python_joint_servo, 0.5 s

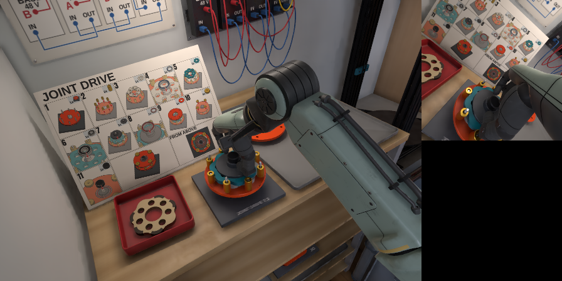R joints -5 -4 122 -3 -79 4, 541 48 91, 4 0 -100, 100 0 4, 27, tips 22 24 129, 22 88 130, 8 52 89, -13 48 79. Torso joints 681. Base. Camera 155 265 504, 72 -31 -62, -48 -87 -11
arm.servo_j([-0.088, -0.062, 2.130, -0.058, -1.386, 0.077])
arm.gripper.move(0.027)
arm.move_thumb(0.022, 0.024, 0.129)
arm.move_index(0.022, 0.088, 0.130)
arm.move_middle(0.008, 0.052, 0.089)
arm.move_ring(-0.013, 0.048, 0.079)
torso.move(0.681)
base.move(0.000, 0.000, 0.000)

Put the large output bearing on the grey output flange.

arm.servo_j([-0.070, -0.010, 2.216, -0.045, -1.531, 0.056])
arm.gripper.move(0.029)
arm.move_thumb(0.022, 0.022, 0.130)
arm.move_index(0.022, 0.090, 0.131)
arm.move_middle(0.008, 0.052, 0.090)
